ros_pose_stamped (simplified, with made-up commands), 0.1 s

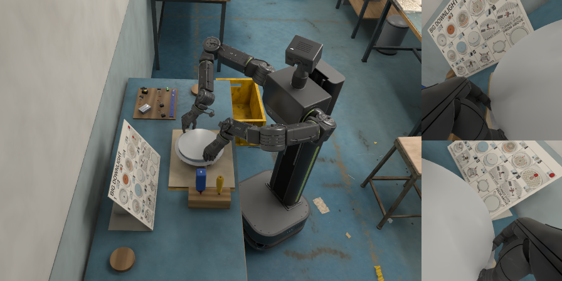R 473 -251 91, 0 0 -100, 100 -1 0, 19, tips 12 17 105, 12 62 105, 5 37 63, -9 34 55, -18 33 50. L 470 -42 94, 0 0 -100, -100 0 0, 19, tips 12 -17 104, 13 -62 105, 6 -36 62, -8 -33 55, -18 -33 50. Base. Camera 1087 868 1410, -38 -56 -74, -86 51 5
right_pose: {position: {x: 0.4728, y: -0.2508, z: 0.0912}, orientation: {x: 0.710, y: 0.704, z: 0.000, w: 0.000}}
right_gripper: {position: 0.0194}
right_thumb: {thumb_x: 0.0120, thumb_y: 0.0173, thumb_z: 0.1052}
right_index: {index_x: 0.0123, index_y: 0.0618, index_z: 0.1054}
right_middle: {middle_x: 0.0055, middle_y: 0.0369, middle_z: 0.0625}
right_ring: {ring_x: -0.0085, ring_y: 0.0335, ring_z: 0.0551}
right_little: {little_x: -0.0180, little_y: 0.0328, little_z: 0.0498}
left_pose: {position: {x: 0.4704, y: -0.0423, z: 0.0944}, orientation: {x: -0.706, y: 0.709, z: 0.001, w: 0.002}}
left_gripper: {position: 0.0191}
left_thumb: {thumb_x: 0.0124, thumb_y: -0.0173, thumb_z: 0.1042}
left_index: {index_x: 0.0126, index_y: -0.0619, index_z: 0.1053}
left_middle: {middle_x: 0.0056, middle_y: -0.0362, middle_z: 0.0623}
left_ring: {ring_x: -0.0084, ring_y: -0.0334, ring_z: 0.0554}
left_little: {little_x: -0.0176, little_y: -0.0329, little_z: 0.0498}
base: {forward: 0.0000, left: 0.0000, turn_left: 0.000}

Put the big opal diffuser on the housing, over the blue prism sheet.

right_pose: {position: {x: 0.4718, y: -0.2481, z: 0.0893}, orientation: {x: 0.710, y: 0.704, z: 0.002, w: 0.001}}
right_gripper: {position: 0.0157}
right_thumb: {thumb_x: 0.0192, thumb_y: 0.0192, thumb_z: 0.1044}
right_index: {index_x: 0.0128, index_y: 0.0592, index_z: 0.1052}
right_middle: {middle_x: 0.0055, middle_y: 0.0369, middle_z: 0.0626}
right_ring: {ring_x: -0.0086, ring_y: 0.0336, ring_z: 0.0552}
right_little: {little_x: -0.0178, little_y: 0.0328, little_z: 0.0499}
left_pose: {position: {x: 0.4697, y: -0.0448, z: 0.0917}, orientation: {x: -0.705, y: 0.709, z: 0.000, w: 0.001}}
left_gripper: {position: 0.0161}
left_thumb: {thumb_x: 0.0194, thumb_y: -0.0193, thumb_z: 0.1052}
left_index: {index_x: 0.0136, index_y: -0.0604, index_z: 0.1052}
left_middle: {middle_x: 0.0056, middle_y: -0.0362, middle_z: 0.0624}
left_ring: {ring_x: -0.0085, ring_y: -0.0336, ring_z: 0.0550}
left_little: {little_x: -0.0173, little_y: -0.0329, little_z: 0.0499}
base: {forward: -0.0001, left: 0.0000, turn_left: 0.000}
